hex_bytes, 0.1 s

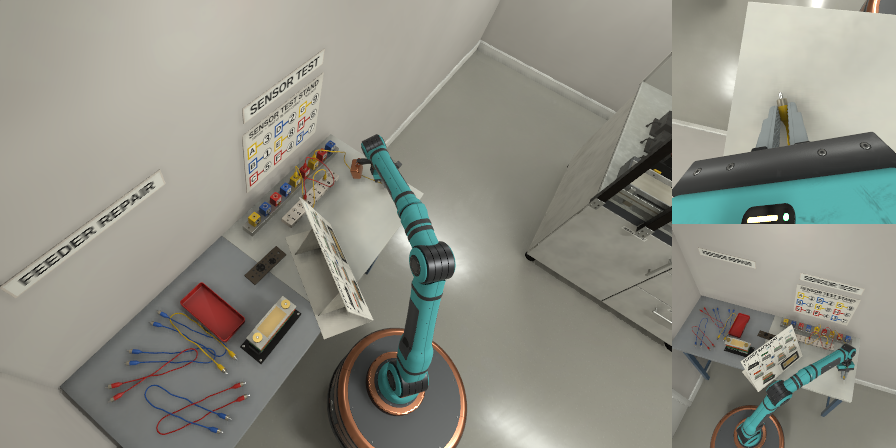R 422 1316 1020, 47 88 -10, -22 1 -97, 13. Camera 1339, 13 85 51, 99 -15 0

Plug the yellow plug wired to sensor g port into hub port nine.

7DD81B74D8416F781DFFF
